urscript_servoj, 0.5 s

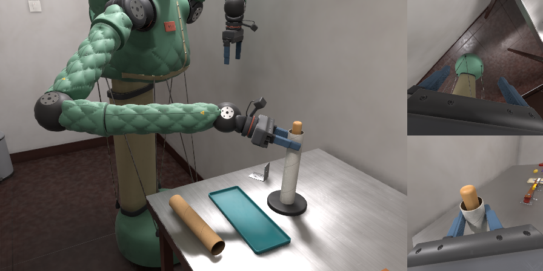R joints 18 63 -27 108 23 -22 43, 840 -467 213, 94 23 -26, 24 -97 -1, 42. L joints 151 2 -141 138 -46 27 -102, 444 -8 326, 0 0 -100, 0 -100 0, 110. Torso joints 808. Camera 999 -1334 616, -42 81 -42, 88 47 1
servoj([0.3206, 1.1078, -0.4757, 1.8917, 0.3990, -0.3810, 0.7501]) # right
rq_move(158) # right
servoj([2.6408, 0.0333, -2.4535, 2.4143, -0.8059, 0.4718, -1.7818]) # left
rq_move(0) # left
set_torso([0.808])

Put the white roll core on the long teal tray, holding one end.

servoj([0.3815, 1.1549, -0.4902, 1.9315, 0.4659, -0.4263, 0.7468]) # right
rq_move(165) # right
servoj([2.6411, 0.0333, -2.4541, 2.4151, -0.8064, 0.4709, -1.7815]) # left
